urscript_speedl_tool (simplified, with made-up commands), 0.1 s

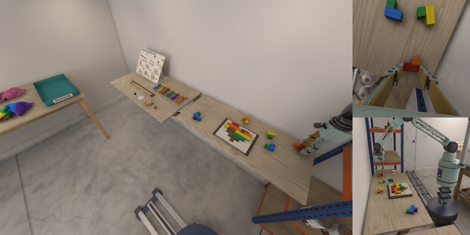R 866 744 409, 0 100 0, 51 0 86, 53. Base. Camera 790, 0 74 68, 100 0 0

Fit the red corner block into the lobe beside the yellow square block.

speedl(in_tool([0.032, -0.009, -0.133, -0.02, -0.01, -0.17]), a=5)
rq_move(195)
set_base([0.000, 0.000, 0.00])
